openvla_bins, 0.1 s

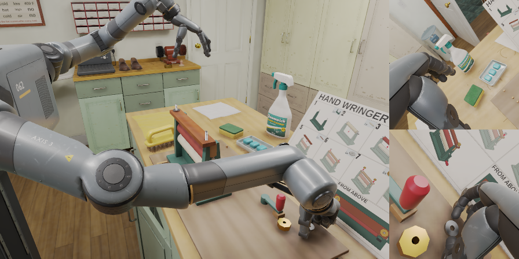R 288 243 632, 3 91 42, 75 -30 60, 17, tips 17 22 108, 26 67 109, 6 44 75, -13 40 67. L -12 -272 912, 2 91 42, -98 10 -16, 96, tips 17 13 122, 29 -106 123, 6 -107 125, -18 -107 121. Base. Camera 503, -2 -91 -42

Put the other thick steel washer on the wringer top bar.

128 128 128 128 128 128 30 128 128 128 128 127 128 128 128 128 128 128 128 128 128 128 128 128 128 255 128 128 128 128 128 128 128 128 128 128 128 128 128 128 128
